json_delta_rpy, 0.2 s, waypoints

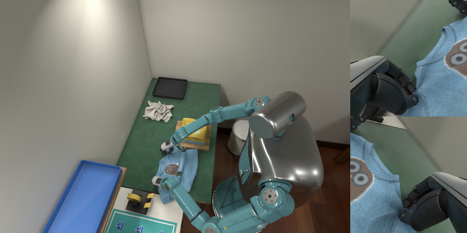R 600 -84 14, -1 0 -100, 97 26 -1, 5, tips 16 39 122, 21 58 124, 4 60 124. L 601 141 14, -1 0 -100, -96 26 1, 4, tips 16 -39 122, 21 -57 124, 4 -59 124. Base. Camera 379 505 1195, 15 -60 -78, -98 -18 -5

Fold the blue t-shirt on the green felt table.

{"right": {"position": {"x": -0.6, "y": -0.1, "z": -3.6}, "rotation": {"roll": -0.2, "pitch": 0.2, "yaw": 0.0}, "grip": 0.09, "thumb": {"thumb_x": -1.0, "thumb_y": -4.9, "thumb_z": 1.5}, "index": {"index_x": 0.1, "index_y": 1.0, "index_z": 0.4}, "middle": {"middle_x": 0.0, "middle_y": 0.0, "middle_z": 0.6}}, "left": {"position": {"x": -1.1, "y": 0.7, "z": -4.6}, "rotation": {"roll": 0.2, "pitch": 0.4, "yaw": 0.0}, "grip": 0.09, "thumb": {"thumb_x": -0.7, "thumb_y": 3.7, "thumb_z": 1.3}, "index": {"index_x": 0.0, "index_y": -2.0, "index_z": 1.0}, "middle": {"middle_x": 0.0, "middle_y": 0.1, "middle_z": 0.7}}}
